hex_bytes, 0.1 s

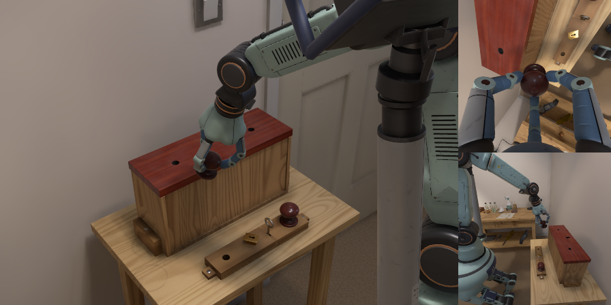R -48 664 918, -27 94 18, 40 28 -87, 42, tips 0 -30 146, 25 14 146, -24 14 145. Base. Camera 1673, -1 58 82, 100 1 0

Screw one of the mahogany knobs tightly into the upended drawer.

7C670082F74F850757CF6800800800800800800800800800800800800
